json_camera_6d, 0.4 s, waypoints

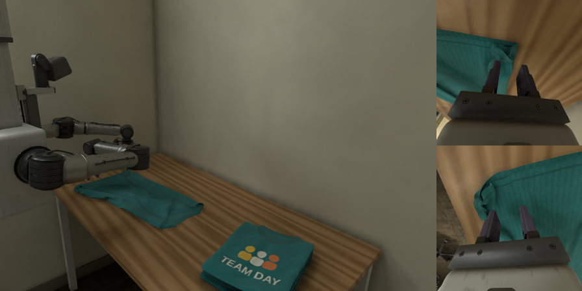R -654 154 1530, -25 84 48, 66 -21 72, 39. L -533 86 1745, -6 96 26, 69 -15 71, 33. Base. Camera 690, 3 -96 -29
{"right": {"position": [-0.654, 0.154, 1.530], "rotation": [-0.702, -0.500, 0.507, 0.665, -0.206, 0.718], "gripper": 0.039}, "left": {"position": [-0.533, 0.086, 1.745], "rotation": [-0.723, -0.219, 0.655, 0.689, -0.148, 0.710], "gripper": 0.033}, "base": [0.000, 0.000, 0.000]}

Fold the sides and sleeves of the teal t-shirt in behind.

{"right": {"position": [-0.654, 0.154, 1.530], "rotation": [-0.702, -0.500, 0.507, 0.665, -0.206, 0.718], "gripper": 0.039}, "left": {"position": [-0.548, 0.127, 1.742], "rotation": [-0.697, -0.229, 0.680, 0.716, -0.172, 0.676], "gripper": 0.031}, "base": [0.000, 0.000, 0.000]}
